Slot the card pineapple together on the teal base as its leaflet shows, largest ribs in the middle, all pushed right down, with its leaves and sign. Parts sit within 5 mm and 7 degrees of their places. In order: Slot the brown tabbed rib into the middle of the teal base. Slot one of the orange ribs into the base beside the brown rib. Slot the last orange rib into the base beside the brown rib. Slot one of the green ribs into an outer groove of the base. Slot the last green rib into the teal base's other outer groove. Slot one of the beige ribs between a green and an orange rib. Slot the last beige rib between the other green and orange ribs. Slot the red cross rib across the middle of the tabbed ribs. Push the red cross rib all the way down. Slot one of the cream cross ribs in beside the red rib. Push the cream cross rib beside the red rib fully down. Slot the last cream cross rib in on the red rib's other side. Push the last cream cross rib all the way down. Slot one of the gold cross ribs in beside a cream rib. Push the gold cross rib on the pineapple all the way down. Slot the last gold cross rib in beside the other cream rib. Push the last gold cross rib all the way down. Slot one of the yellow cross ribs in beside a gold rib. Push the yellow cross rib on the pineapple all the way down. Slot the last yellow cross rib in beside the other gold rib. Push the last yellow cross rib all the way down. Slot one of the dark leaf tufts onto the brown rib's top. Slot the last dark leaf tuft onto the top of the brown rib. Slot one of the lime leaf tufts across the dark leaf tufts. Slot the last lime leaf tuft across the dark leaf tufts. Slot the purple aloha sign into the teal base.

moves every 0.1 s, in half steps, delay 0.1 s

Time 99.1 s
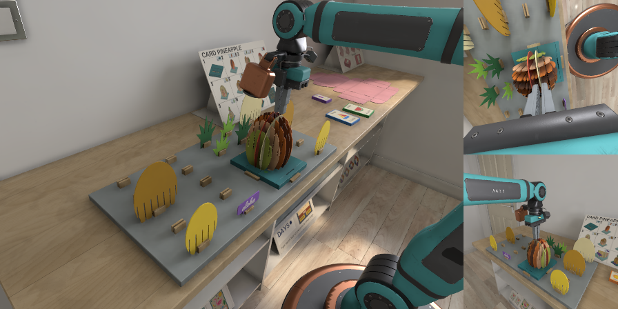C532 R535581430500600501575501434006

R513512488
R507520492
R504520495
R503516497
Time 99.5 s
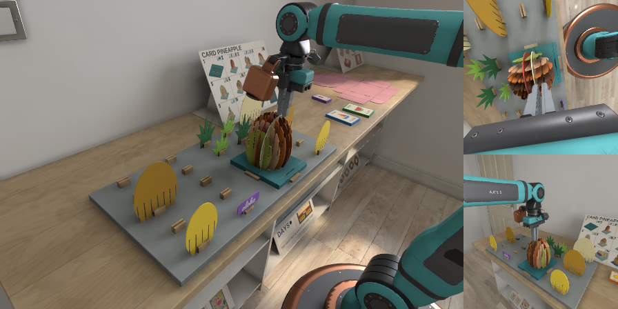C532 R537582429500600501575501434006

hold
hold
hold
R500500500
R500488500
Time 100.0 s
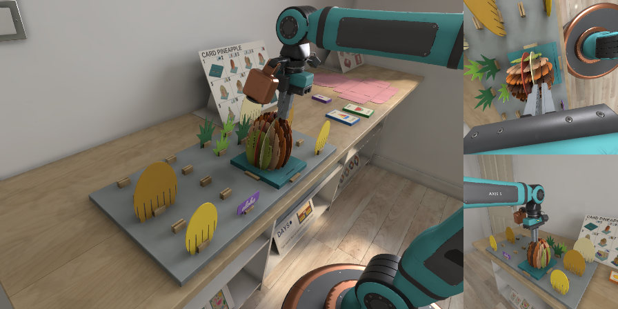C532 R537584429500600501575501434006

R500472504
R495452528
R490440558
R483444594
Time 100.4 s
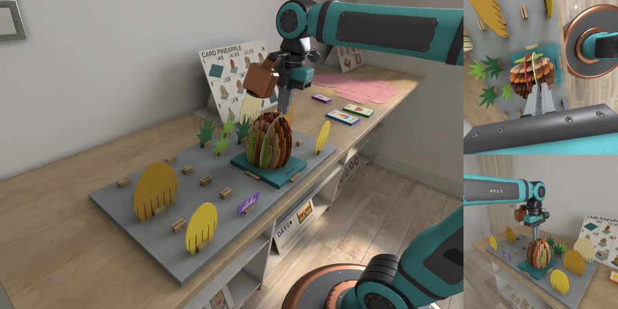C532 R537579431500600501575501434006

R478456618498500499514
R475470630
R474482638
R475490641
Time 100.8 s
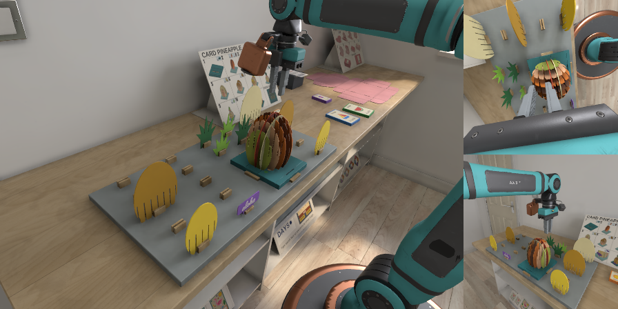C532 R533573452500600499575500434020

R475498642
R475504642
R475510642
R473516640
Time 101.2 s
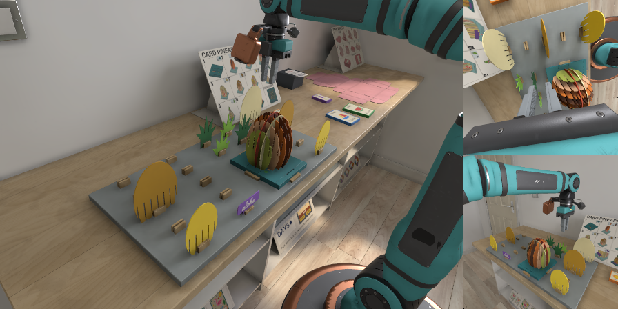C532 R529573471500600499575500434020

R474522638
R477530631
R480538619
R483544592
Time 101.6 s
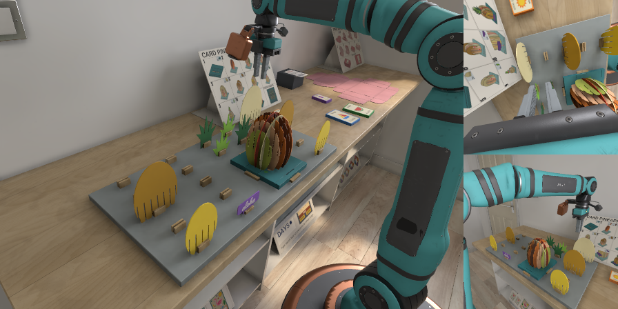C532 R525576493500600499575499434020

R489544567
R494536536
R497526518
hold
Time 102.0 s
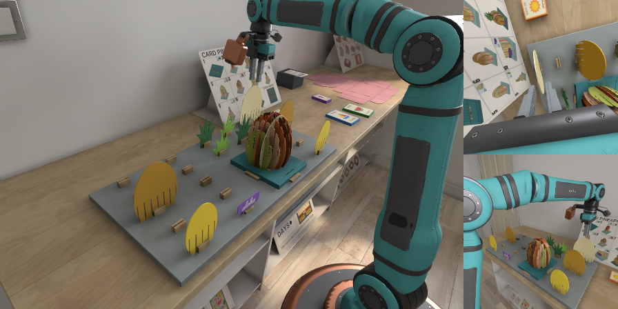C532 R524583504500600499575500434020

hold
hold
R501500498
hold
hold
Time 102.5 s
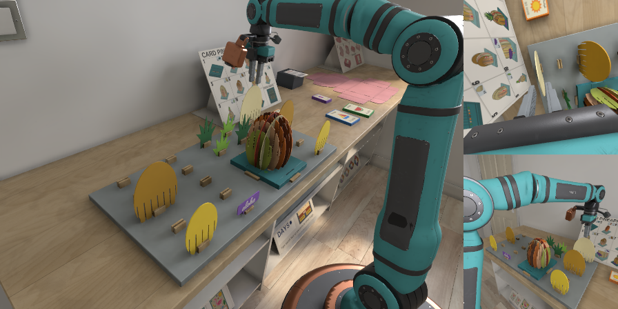C532 R523585504500600500575500434020

R501508498
R499516497
R499522497
R499522497
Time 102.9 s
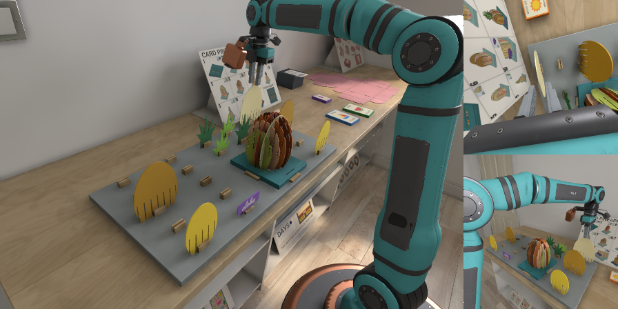C532 R523586504500600500575500434020

R501518498
R501512498
hold
hold
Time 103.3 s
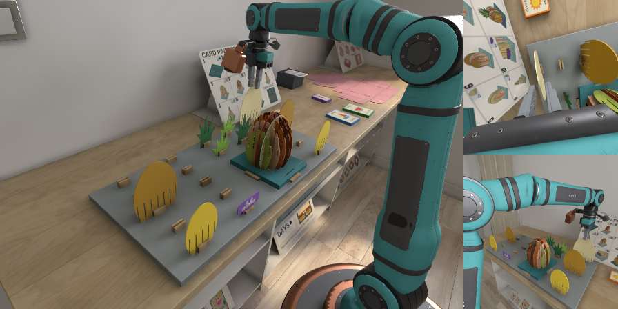C532 R523590504500600500575500434020

hold
R501498498500500500480
hold
hold
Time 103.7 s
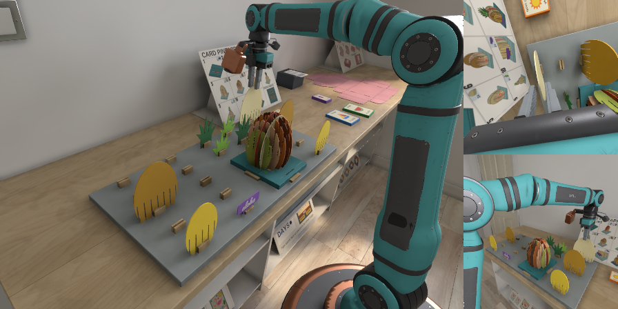C532 R523590504500600500575500434007

hold
R501484498
R501462498
R502436494
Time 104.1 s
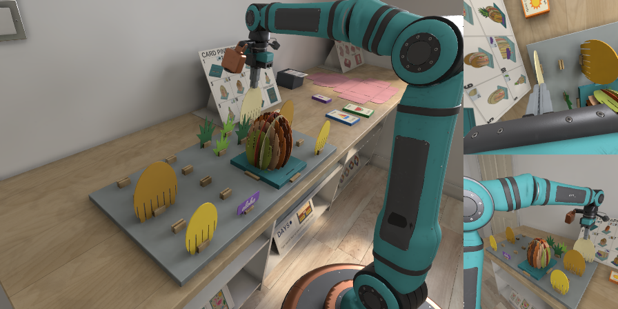C532 R523589504500600500575500434001

R502416488
R505402470
R506394446
R508394424
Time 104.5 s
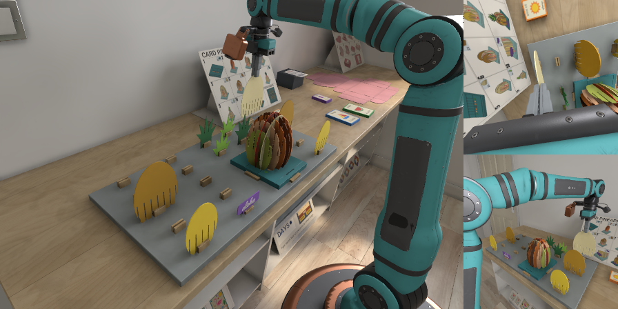C532 R523577502500600500575500434001

R510396409
R511406399
R512410393
R510416386
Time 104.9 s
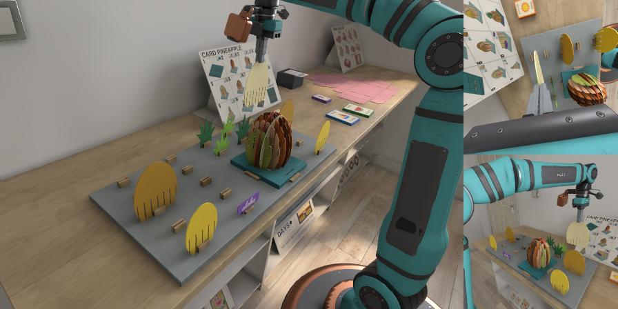C532 R525559486500600500575500434001

R512422382
R513428378
R514432375
R513438372
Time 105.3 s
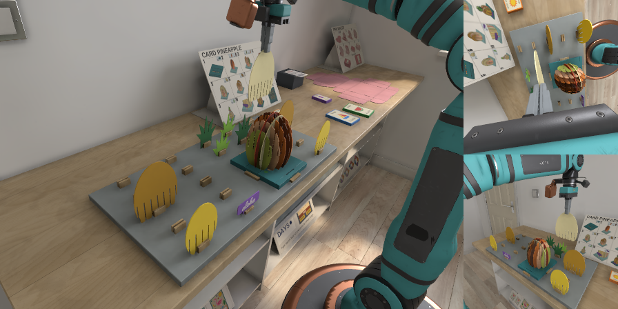C532 R526549470500600500575500434001

R514444370
R514454370
R513468372
R513488389
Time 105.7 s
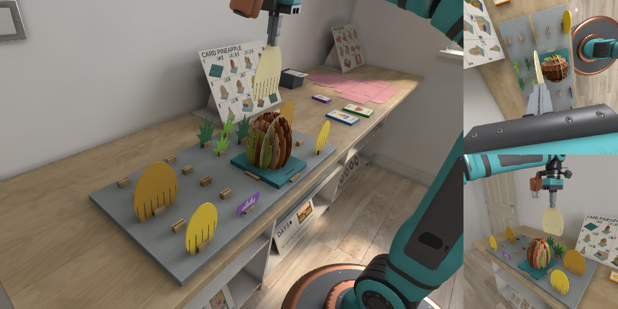C532 R527541450500600500575500434001

R510514418
R506526451
R503528475
R502520488
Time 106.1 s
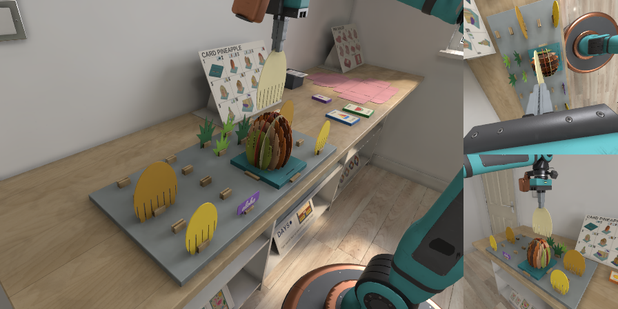C532 R528543437500600500575500434001

hold
hold
hold
hold
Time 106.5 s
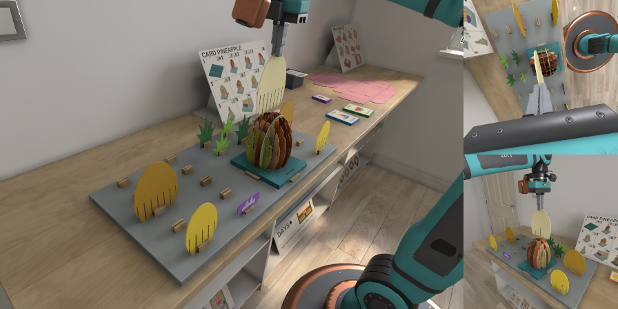C532 R528545436500600500575500434001

hold
R501500498502500501500
R501504498
R501508498
R503510499
R503514499
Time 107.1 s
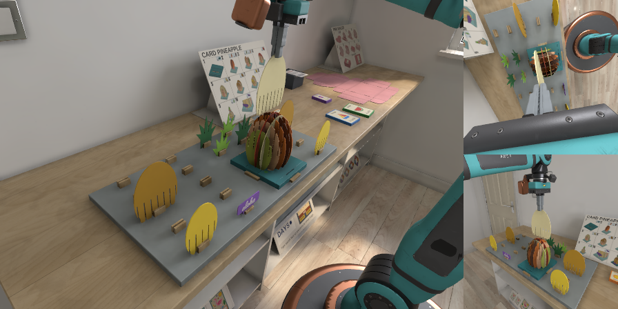C532 R528545436500600500575500434001

R503522499
R501542498
R501562498
R501578498
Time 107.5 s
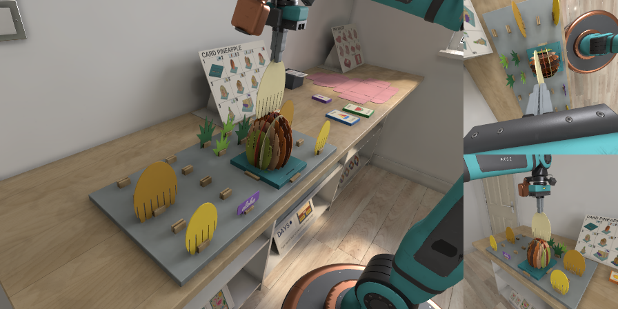C532 R528549436500600500575500434001

R503586499
R503588499
R503586499
R501574498
